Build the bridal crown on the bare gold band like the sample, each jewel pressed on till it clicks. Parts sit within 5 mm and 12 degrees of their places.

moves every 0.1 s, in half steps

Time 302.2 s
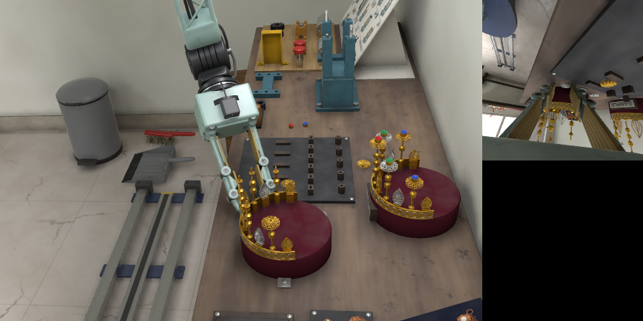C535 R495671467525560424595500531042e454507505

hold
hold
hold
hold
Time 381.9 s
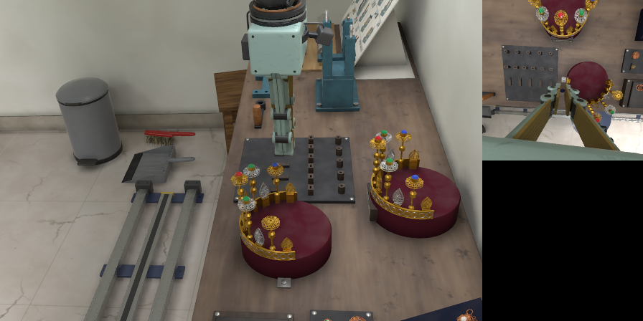C535 R511635462501600502480502402012e460447438

R478486391
R478490391
R478494391
R478500395
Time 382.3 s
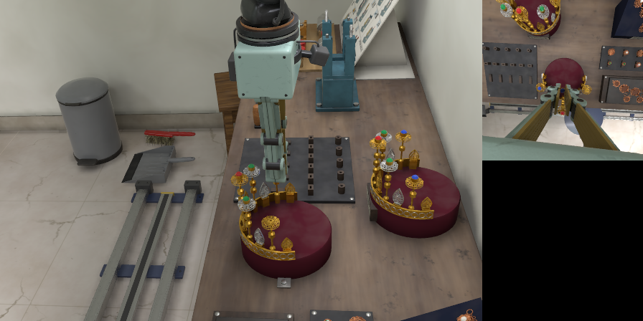C535 R506632439501600502480502402012e459441423

R480508403
R484518422
R490524441
R495524466
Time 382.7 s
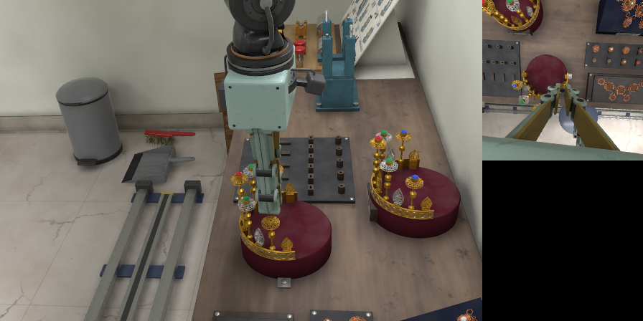C535 R503636424500600501480501402012e462440413

R498520485
R498512497
hold
hold
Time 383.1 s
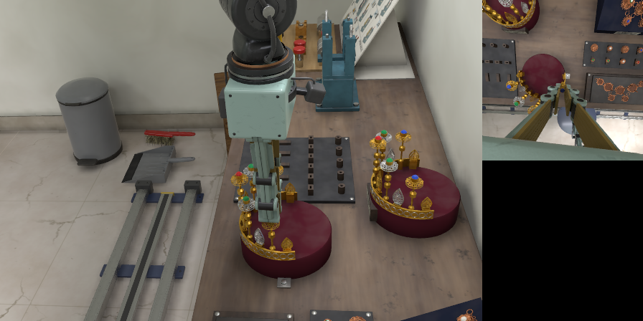C535 R502638423500600500480500402012e464442413

hold
R502506499
R503512501
R501514502
